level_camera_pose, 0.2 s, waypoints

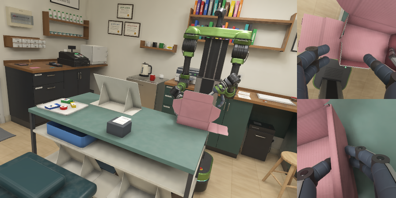R 313 534 1402, -14 75 -64, -88 21 43, 4, tips 0 -14 143, 12 5 145, -12 10 145. L 552 389 1347, -23 95 -22, -96 -18 20, 59, tips 0 39 145, 12 -37 146, -12 -37 147. Base. Camera 1439, 4 29 96, 99 -12 0
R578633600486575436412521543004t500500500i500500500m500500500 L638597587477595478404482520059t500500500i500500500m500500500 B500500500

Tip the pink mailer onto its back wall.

R578629600492587452413517547000t500520490i500482490m500484492 L652595586479595479405485528059
